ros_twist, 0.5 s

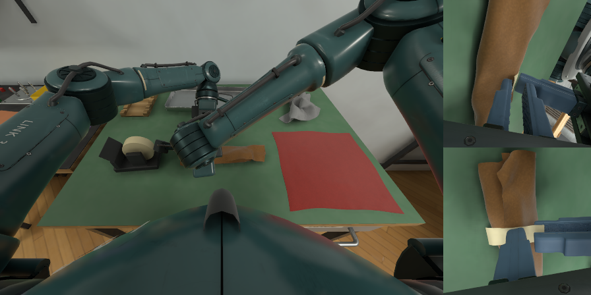R 388 45 858, 55 0 -84, 83 12 54, 0. L 418 44 868, -75 1 -66, -65 -11 75, 14. Base. Head 0 50. Camera 106 0 1228, 64 0 -77, 0 -100 0

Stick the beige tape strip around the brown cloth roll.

right_twist: {linear: {x: 0.000, y: 0.000, z: -0.007}, angular: {x: -0.02, y: 0.00, z: 0.00}}
right_gripper: {position: 0.000}
left_twist: {linear: {x: 0.000, y: 0.000, z: 0.000}, angular: {x: 0.00, y: 0.00, z: 0.00}}
left_gripper: {position: 0.014}
cmd_vel: {linear: {x: 0.000, y: 0.000}, angular: {z: 0.000}}
head: {pan: 0.00, tilt: 0.00}
